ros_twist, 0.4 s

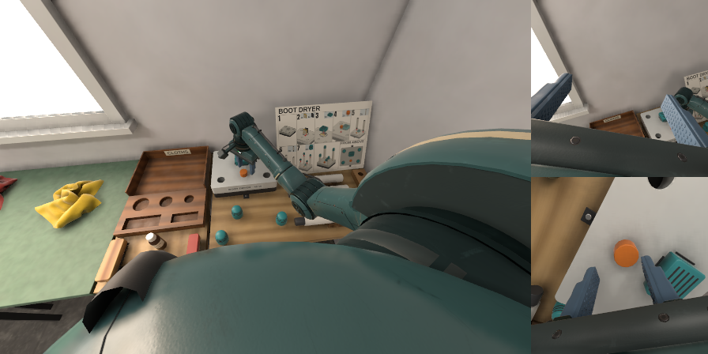R 546 -227 895, 6 -1 -100, 93 36 5, 53. L 424 145 1418, 80 -57 -18, -59 -71 -38, 110. Base. Head -32 50. Camera 95 -40 1419, 54 -33 -77, -52 -85 0

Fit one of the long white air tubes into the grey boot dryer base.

right_twist: {linear: {x: -0.089, y: -0.106, z: 0.004}, angular: {x: -0.03, y: -0.18, z: 1.05}}
right_gripper: {position: 0.053}
left_twist: {linear: {x: 0.000, y: 0.000, z: 0.000}, angular: {x: 0.00, y: 0.00, z: 0.00}}
left_gripper: {position: 0.110}
cmd_vel: {linear: {x: 0.000, y: 0.000}, angular: {z: 0.000}}
head: {pan: 0.00, tilt: 0.00}
